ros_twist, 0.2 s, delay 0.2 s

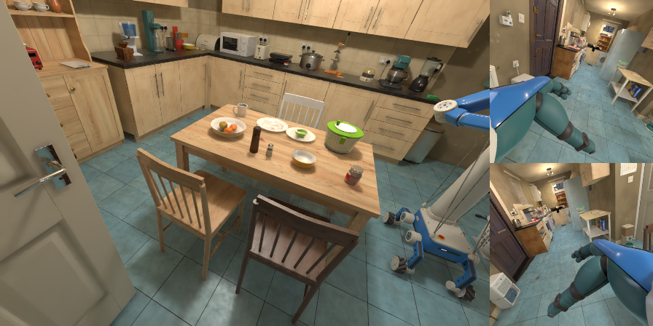R 476 -202 172, 39 73 -56, 88 -47 0, 96, tips 15 -12 123, 21 106 124, 4 106 125. L 508 243 180, 43 -70 -57, -85 -53 1, 96, tips 15 12 123, 22 -105 124, 4 -106 126. Base. Camera 1490 -1111 525, -77 -26 -58, -39 91 12

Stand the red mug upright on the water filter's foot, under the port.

right_twist: {linear: {x: 0.000, y: 0.000, z: 0.000}, angular: {x: 0.00, y: 0.00, z: 0.00}}
right_gripper: {position: 0.096}
right_thumb: {thumb_x: 0.000, thumb_y: 0.000, thumb_z: 0.000}
right_index: {index_x: 0.000, index_y: 0.000, index_z: 0.000}
right_middle: {middle_x: 0.000, middle_y: 0.000, middle_z: 0.000}
left_twist: {linear: {x: 0.000, y: 0.000, z: 0.000}, angular: {x: 0.00, y: 0.00, z: 0.00}}
left_gripper: {position: 0.096}
left_thumb: {thumb_x: 0.000, thumb_y: 0.000, thumb_z: 0.000}
left_index: {index_x: 0.000, index_y: 0.000, index_z: 0.000}
left_middle: {middle_x: 0.000, middle_y: 0.000, middle_z: 0.000}
cmd_vel: {linear: {x: 0.186, y: -0.002}, angular: {z: 0.00}}
